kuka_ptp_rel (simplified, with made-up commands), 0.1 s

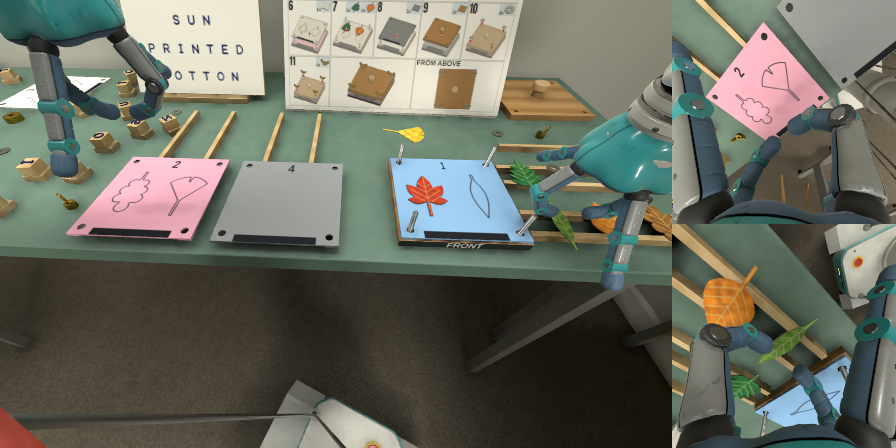R joints 69 36 -84 89 -107 70 140, 468 -131 827, 6 1 -100, -34 94 -1, 30, tips 0 -22 111, 94 0 111, 0 21 112, -97 0 108. L joints 73 90 -92 138 -101 66 -2, 295 343 930, 0 1 -100, 39 -92 0, 14, tips 0 14 111, 94 0 111, 0 -13 111, -90 0 114. Torso joints 486. Base. Head 25 50. Camera 146 33 1075, 58 27 -77, 42 -91 0

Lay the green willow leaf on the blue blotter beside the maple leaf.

R: PTP_REL {A1 -0.38, A2 -0.26, A3 -0.15, A4 -0.59, A5 -0.26, A6 -0.35, A7 -0.16}
R: GRIP(30.7)
L: GRIP(14.0)
